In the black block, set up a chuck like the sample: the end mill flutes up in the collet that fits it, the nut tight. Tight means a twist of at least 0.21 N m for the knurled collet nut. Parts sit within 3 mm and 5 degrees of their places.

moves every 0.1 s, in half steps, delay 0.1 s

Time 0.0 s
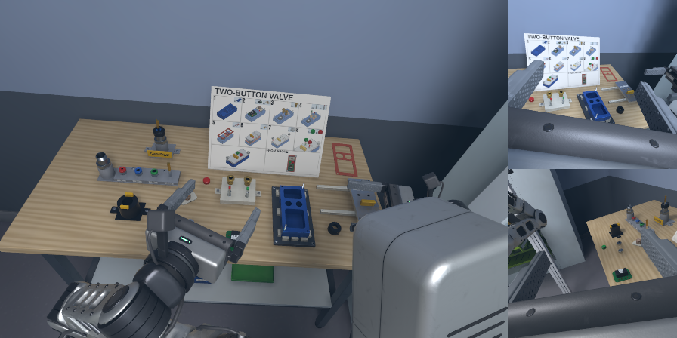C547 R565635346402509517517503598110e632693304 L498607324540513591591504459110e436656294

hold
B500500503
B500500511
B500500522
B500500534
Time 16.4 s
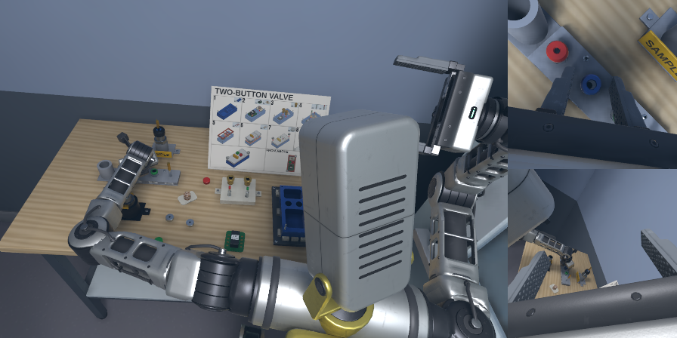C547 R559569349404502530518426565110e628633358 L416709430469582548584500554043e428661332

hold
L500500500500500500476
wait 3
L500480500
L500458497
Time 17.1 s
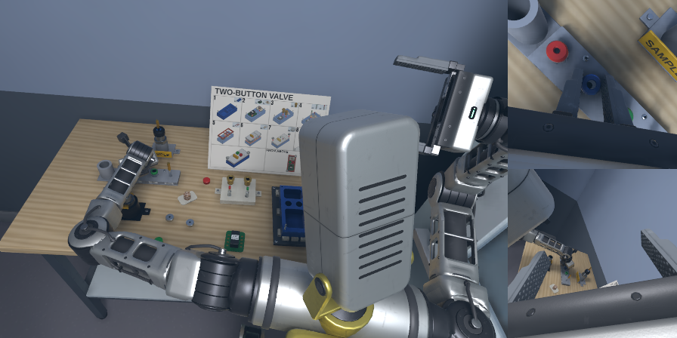C547 R559569349404502530518426565110e628633358 L416709430469582548584500554024e428661332

L500440483500496500500
L499434461500492500500
L502430440500492500500
L503432424500492500500
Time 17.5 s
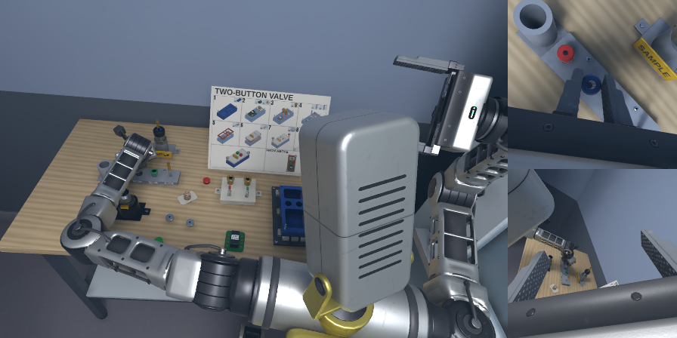C547 R559569349404502530518426565110e628633358 L416698426468582547582500557024e426655329

L504436416500492500500e491390428
L505444411499492498500
L503464407499490498500
L503484407499490498500
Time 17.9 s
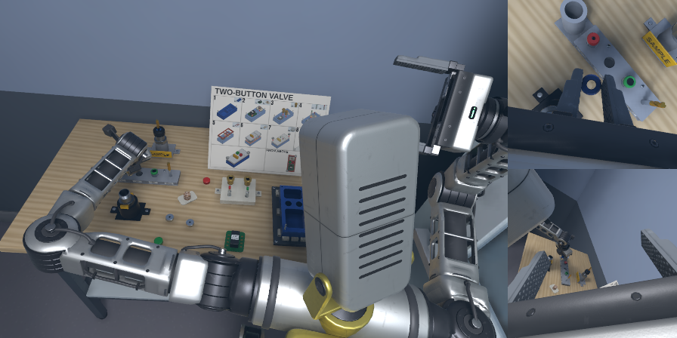C547 R559569349404502529518426565110e628633358 L417684409465582545579500561024e424633314

L503498424499490498500
L502504447499492498500
L502506474
L500502493498498501500
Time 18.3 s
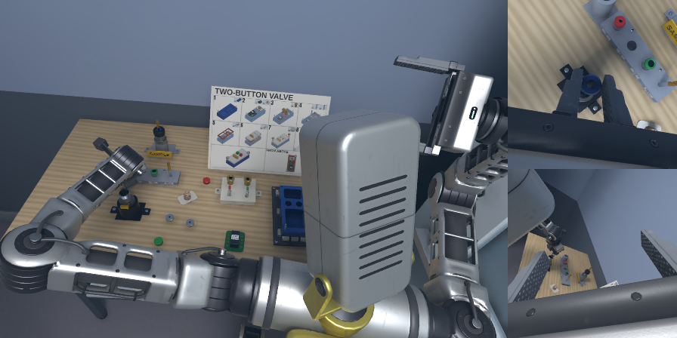C547 R559569349404502529518426565110e628634358 L418683394462582543575500567024e427620301

hold
hold
L500516500
L500530500502500499500
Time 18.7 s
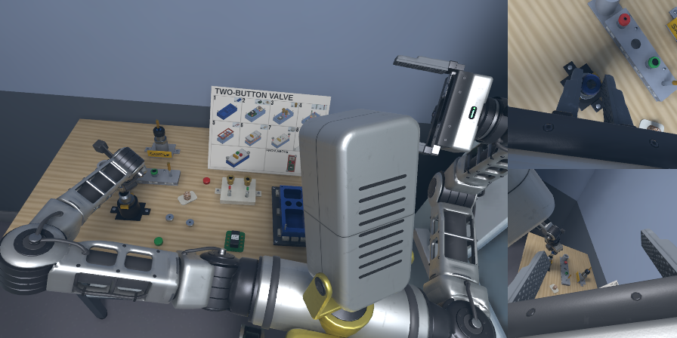C547 R559569349404502530518426565110e628633358 L418683393462582542574500567024e427620301

R500500500 L500534500
L500528500
L500522500
L500518500500500500517
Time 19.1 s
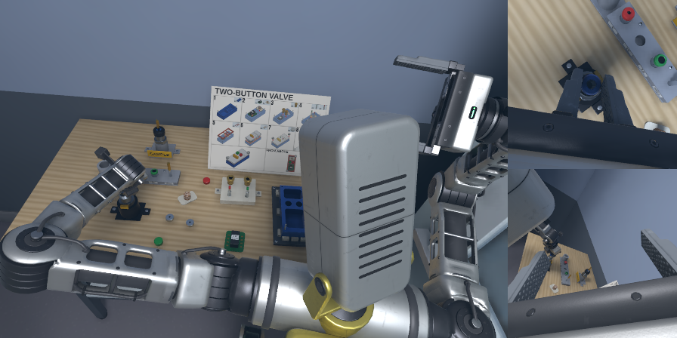C547 R559569349404502530518426565110e628633358 L418689393462582542574500567024e427621302

L500510500
L500504500
hold
hold
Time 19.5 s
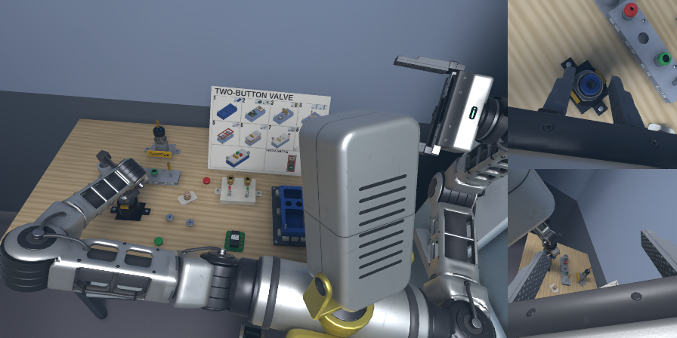C547 R559569349404502530518426565110e628633358 L418692393462582542574500567041e426622303

hold
L503482505500500500495
L509468513500502500500
L525472539500508500500
L542488563500514500500
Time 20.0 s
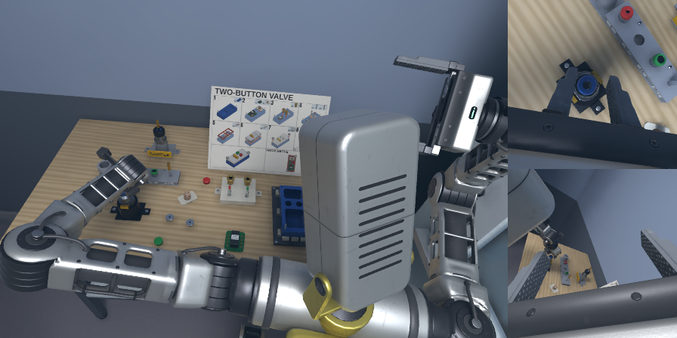C547 R559569349404502530518426565110e628633358 L419689394462582542574500567036e426622303

L555500578497518500500
L558502582497518500500
L559504583499518498500
L556508583500518500500
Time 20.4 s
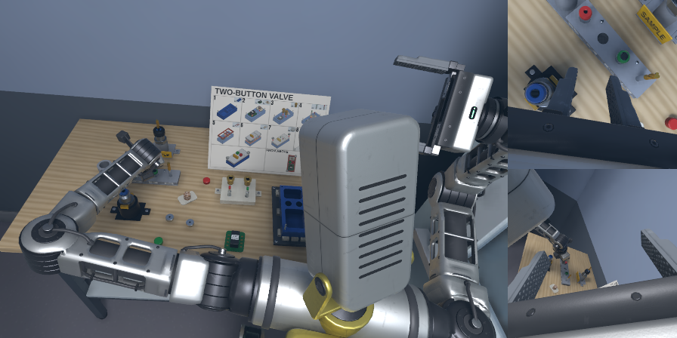C547 R559569349405502530518426565110e628633358 L429687409468583545582500558036e423636316

L554518580500518500500
L551522572500518500500
L540522553500518500500
L526518533501516502500
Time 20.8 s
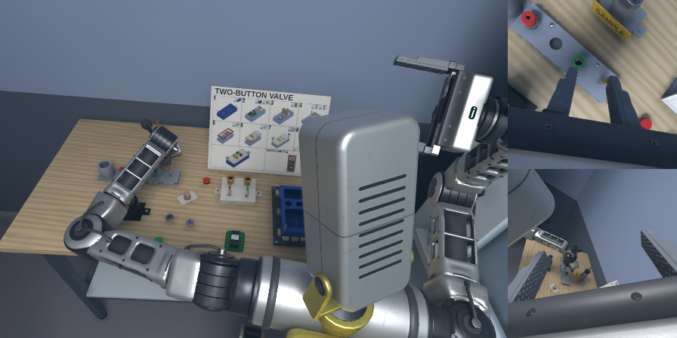C547 R559569349405502530518426565110e628633358 L441690426475584548589500546036e428660334

L512510516503510500500
hold
hold
hold
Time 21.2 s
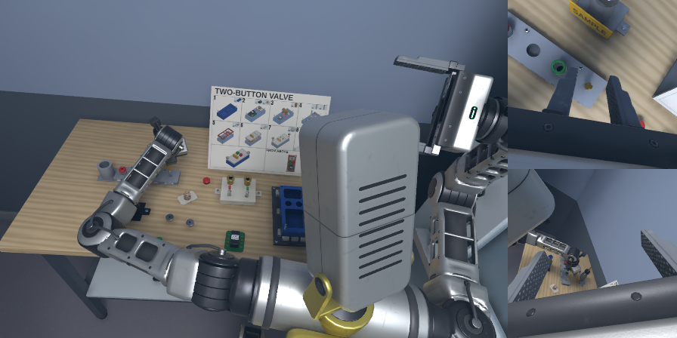C547 R559569349404502530518426565110e628633358 L444693430478583551592500539036e430663337

hold
L500516500
L500536500
L499550498
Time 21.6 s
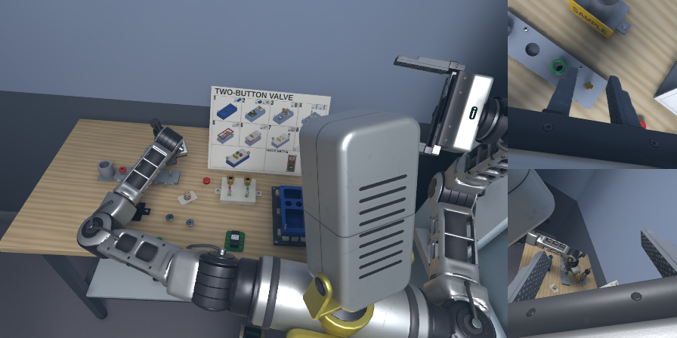C547 R559569349404502530518426565110e628633358 L444695430478583551592500539036e430663337

L500552497
L500542497
L500530500
hold
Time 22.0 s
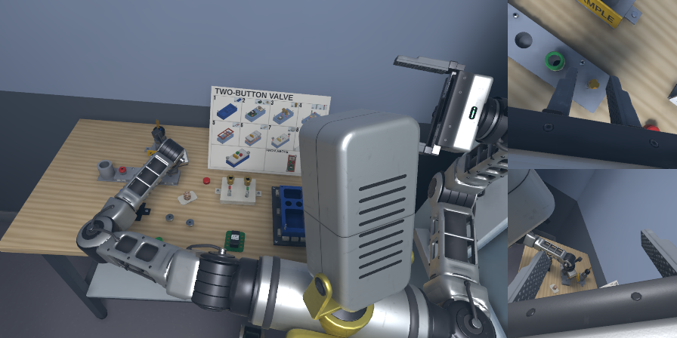C547 R559569349404502529518426565110e628633358 L444705430478583551592500539036e430665335

L500506500
hold
L500500500499502498464
hold
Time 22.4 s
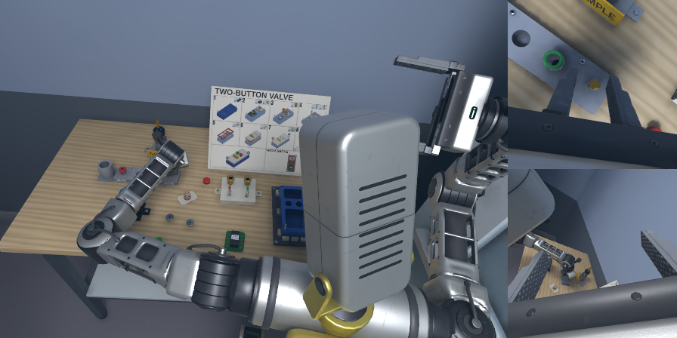C547 R559569349404502530518426565110e628633358 L444706430478583551592500539031e430666335

L500498500500500500500
hold
hold
hold
L500482500
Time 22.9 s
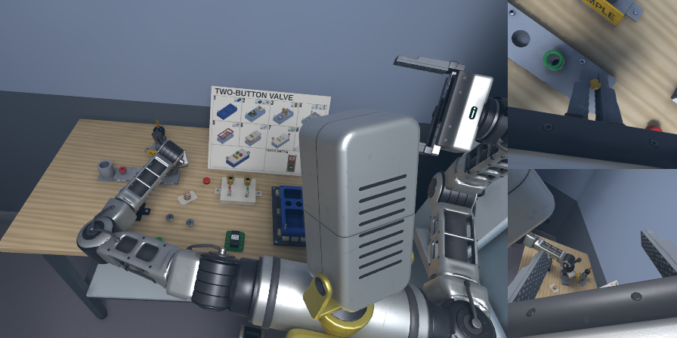C547 R559569349404502530518426565110e628633358 L444706430479584551592500539009e430666335

L499462498500498500500
L490446485500494500500
L479440471500488500500
L467440453497486500500
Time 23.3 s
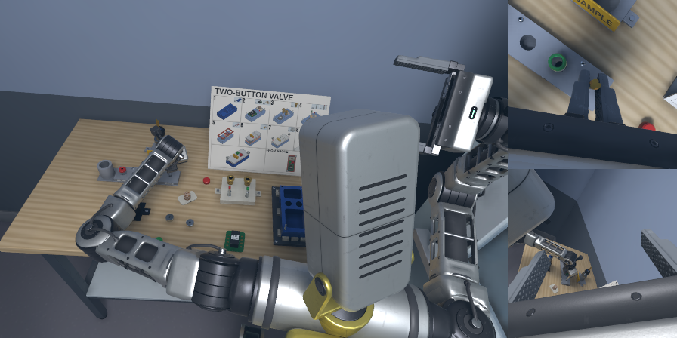C547 R559569349404502530518426565110e628633358 L443699429478584550591500541009e429663335

L457442440497484500500
L452444431500484500500
L452444431500486500500e484384426
L450450430499486498500e497392423
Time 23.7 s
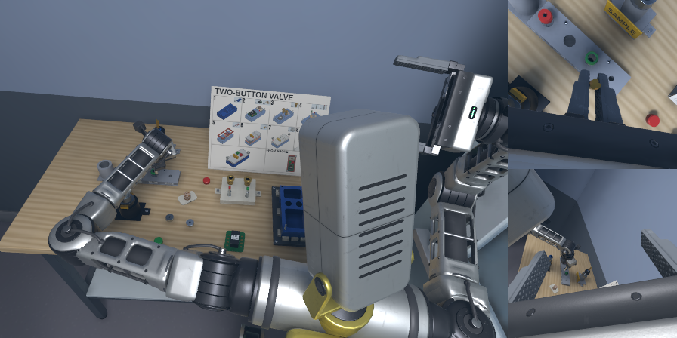C547 R559569349404502529518426565110e628633358 L435687417472584547586500551009e424647324

L448456427499484498500
L447474425500484500500
L450490430500484500500
L461502444500486500500
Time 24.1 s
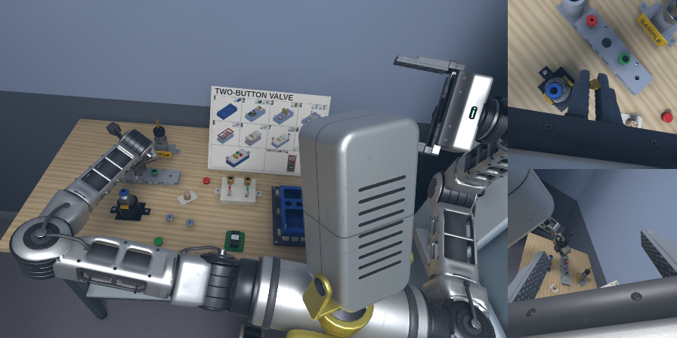C547 R559569349404502529518426565110e628633358 L424678402468584544580500560009e425626307

L473504462498486501500
L486504480
L495502493500496500500
hold
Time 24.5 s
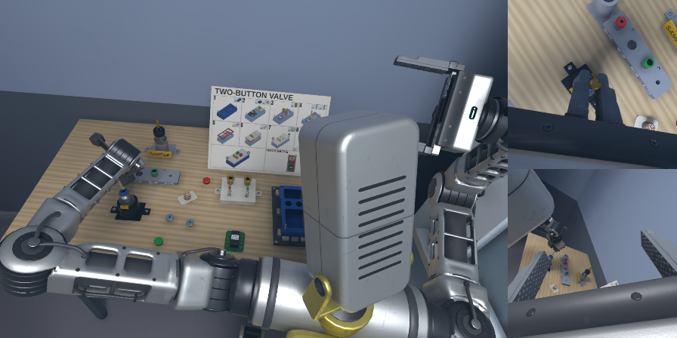C547 R559569349404502529518426565110e628633358 L418678393463584540574500567009e427620300

hold
L501504502
L501510502500500503500
L501512502
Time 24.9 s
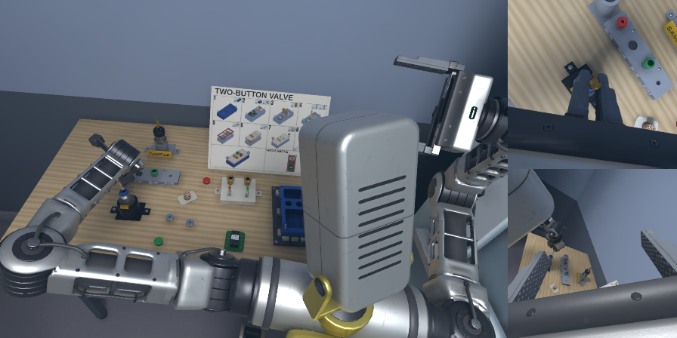C547 R559569349404502529518426565110e628633358 L418679393463584541574500567009e427620300

L500512500500500500500
L500518500
L500524500
L500530500
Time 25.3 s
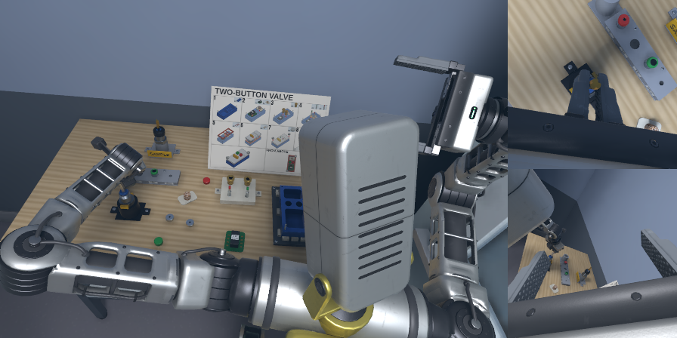C547 R559569349404502530518426565110e628633358 L418682393463583541574500567009e427621301

L500530500
L500524500
L500516500
L500508500
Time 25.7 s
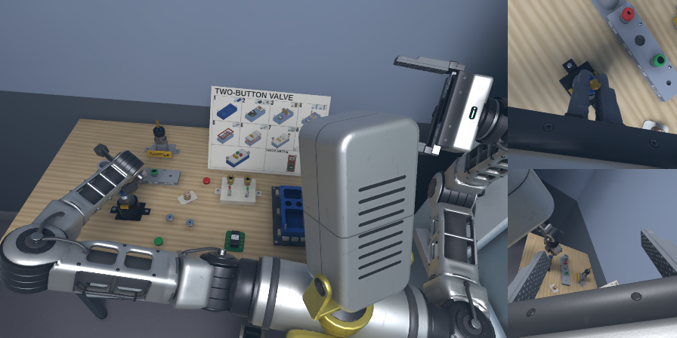C547 R559569349404502530518426565110e628633358 L418688393463583541574500567009e426622302

hold
hold
hold
L500500500500500500523
hold
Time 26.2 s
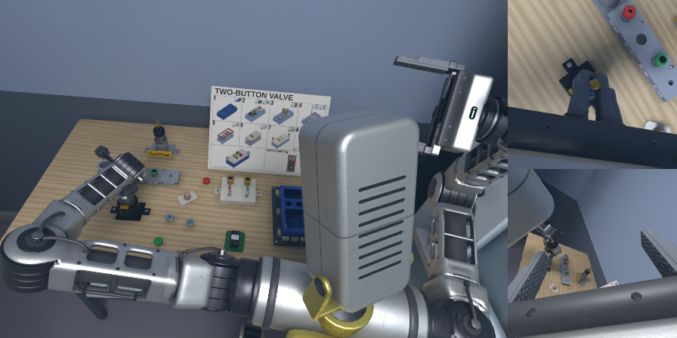C547 R559569349404502530518426565110e628633358 L418689393463584540574500567009e426622303

hold
hold
L503488498500500500530
L505468494
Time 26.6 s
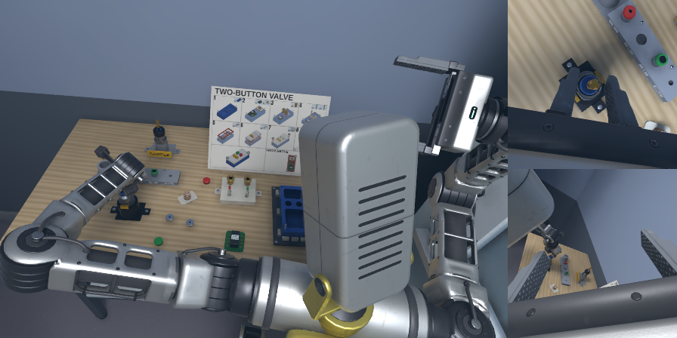C547 R559569349404502530518426565110e628633358 L418689393463584540574500567032e426622303

L518450495502502499500
L540440501501504494500
L564452511501504492500
L589482525502506489500
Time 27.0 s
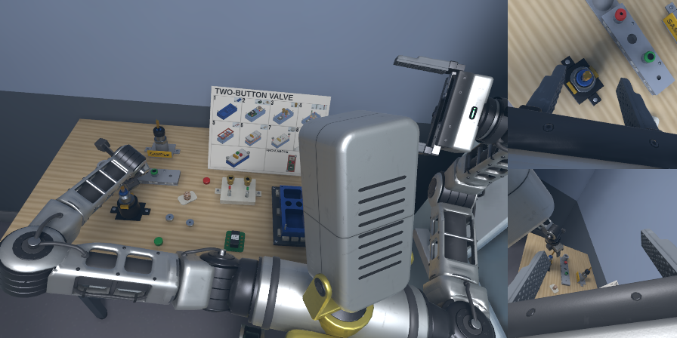C547 R559569349404502530518426565110e628633358 L422679392465584542575499566062e427620300

L603506535502506489500
L607512537500506490500
L601512536501508492500
L589510533500508493500
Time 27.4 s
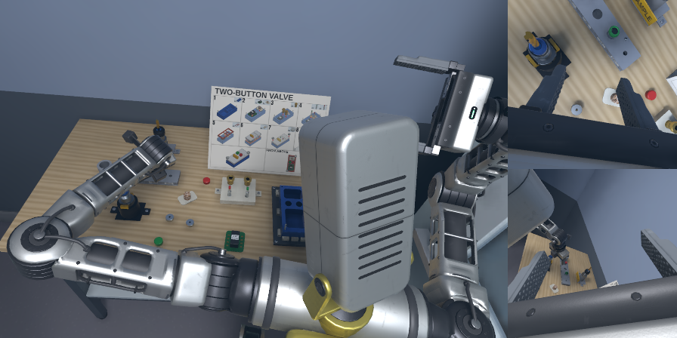C547 R559569349404502530518426565110e628633358 L443678399473586544577492563062e425628311

L581510528500506493500e507648596
L587510529500504493500e535654608
L600510534500506493500e554618611
L609510533500508493500e563568603
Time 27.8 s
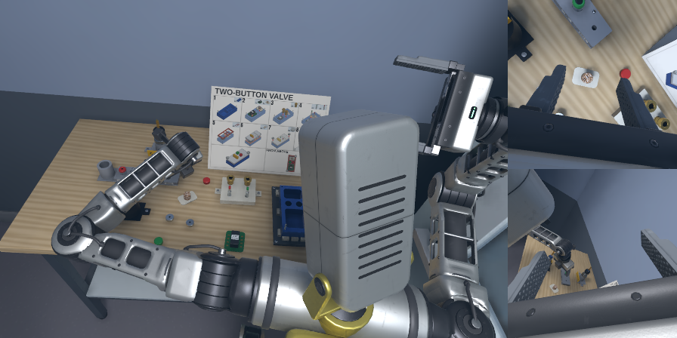C547 R559569349404502530518426565110e628633358 L461680405480587545579488560062e426656331

L610510528498508494500e557528587
L611510522498508494500e555502578
L610512518497508495500e552490571
L610512510494510495500e553482565
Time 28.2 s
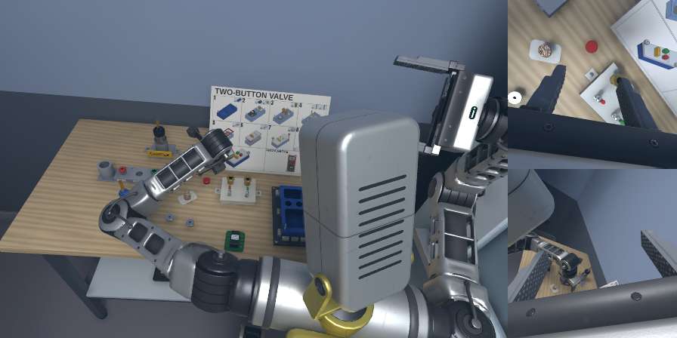C547 R559569349404502530518426565110e628633358 L485682411486588545582485555062e439665351

L610510503494510495500e555474561
L610512496494508495500e558470557
L611512490492508496500e560466553
L609512484490508497500e565462550
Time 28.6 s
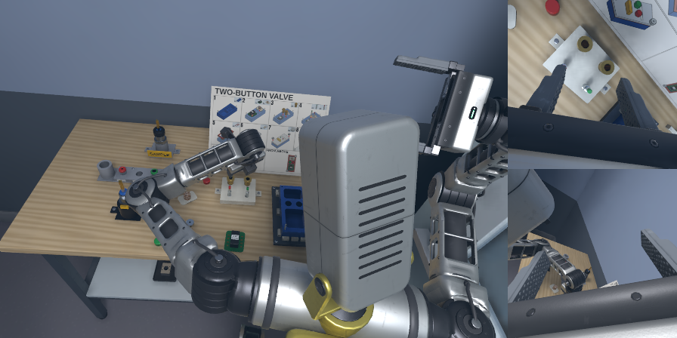C547 R559569349404502530518426565110e628634358 L508685413491591541585485551062e451660364

L608510480489508495500e568466545
L605512472488510496500e572472540
L605512465486510498500e580472537
L603512459487508499500e581472531
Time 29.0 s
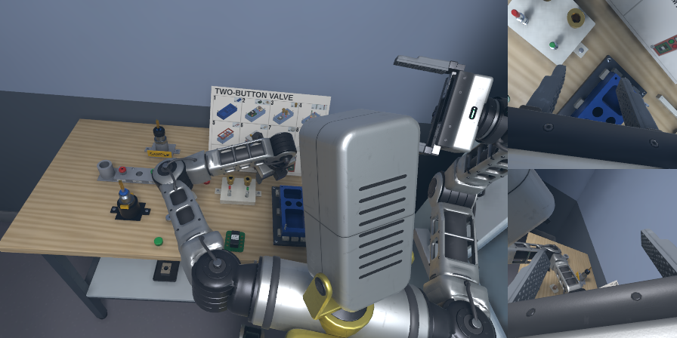C547 R559569349404502530518426565110e628633358 L532687409496594534588487547062e466653374

L602510457486508498500
L600510454486508498500
L599512450484508499500e588488514
L599510450483508500500e590482510
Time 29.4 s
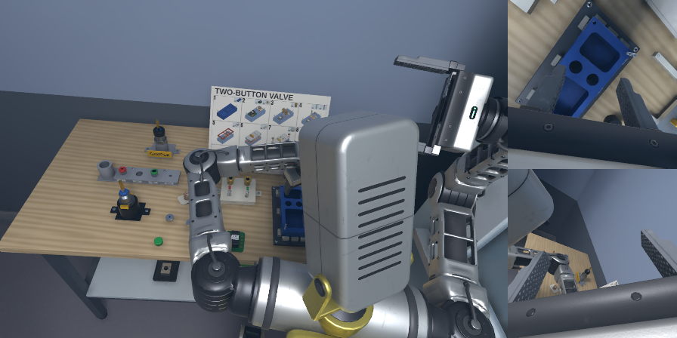C547 R559569349404502530518426565110e628633358 L553689400498597525590491543062e484650380

L599510452483508500500e590494503
L597518451482508498500e593508496
L594522453482508498500
L576546461482508498500
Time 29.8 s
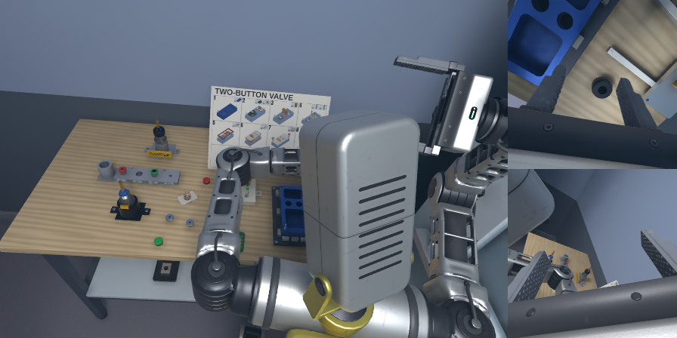C547 R559569349404502530518426565110e628633358 L575692389499599512592496538062e504648381

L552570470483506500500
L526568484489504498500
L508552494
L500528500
